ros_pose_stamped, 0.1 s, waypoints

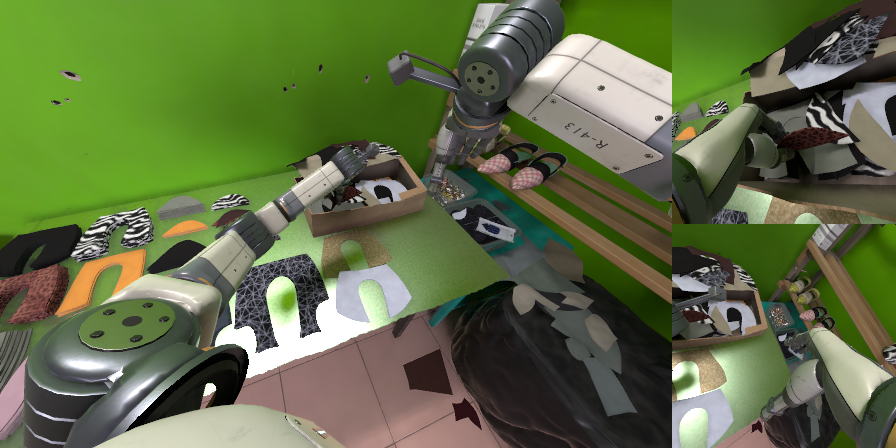R 511 43 327, 0 0 -100, 100 0 0, 96, tips 15 -12 123, 21 106 124, 4 106 125, -13 107 122, -28 104 102. L 577 302 96, 15 -11 -98, -37 -93 5, 0, tips 15 -37 126, 24 -50 126, 7 -52 127, -10 -41 61, -21 -40 56. Camera 109 39 568, 59 33 -74, 49 -87 0
right_pose: {position: {x: 0.5106, y: 0.0433, z: 0.3267}, orientation: {x: -0.707, y: -0.707, z: 0.000, w: 0.000}}
right_gripper: {position: 0.0960}
right_thumb: {thumb_x: 0.0149, thumb_y: -0.0120, thumb_z: 0.1231}
right_index: {index_x: 0.0211, index_y: 0.1056, index_z: 0.1242}
right_middle: {middle_x: 0.0039, middle_y: 0.1063, middle_z: 0.1253}
right_ring: {ring_x: -0.0126, ring_y: 0.1067, ring_z: 0.1216}
right_little: {little_x: -0.0282, little_y: 0.1043, little_z: 0.1022}
left_pose: {position: {x: 0.5775, y: 0.3023, z: 0.0957}, orientation: {x: 0.979, y: -0.184, z: 0.082, w: 0.039}}
left_gripper: {position: 0.0000}
left_thumb: {thumb_x: 0.0145, thumb_y: -0.0369, thumb_z: 0.1258}
left_index: {index_x: 0.0241, index_y: -0.0502, index_z: 0.1256}
left_middle: {middle_x: 0.0072, middle_y: -0.0520, middle_z: 0.1266}
left_ring: {ring_x: -0.0095, ring_y: -0.0408, ring_z: 0.0614}
left_little: {little_x: -0.0213, little_y: -0.0402, little_z: 0.0556}

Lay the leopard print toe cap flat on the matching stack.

right_pose: {position: {x: 0.5106, y: 0.0433, z: 0.3265}, orientation: {x: -0.707, y: -0.707, z: 0.000, w: 0.000}}
left_pose: {position: {x: 0.5758, y: 0.3026, z: 0.1323}, orientation: {x: 0.979, y: -0.184, z: 0.081, w: 0.040}}
left_gripper: {position: 0.0001}
left_thumb: {thumb_x: 0.0150, thumb_y: -0.0466, thumb_z: 0.1230}
left_index: {index_x: 0.0229, index_y: -0.0466, index_z: 0.1248}
left_middle: {middle_x: 0.0066, middle_y: -0.0470, middle_z: 0.1246}
left_ring: {ring_x: -0.0096, ring_y: -0.0411, ring_z: 0.0613}
left_little: {little_x: -0.0210, little_y: -0.0402, little_z: 0.0557}
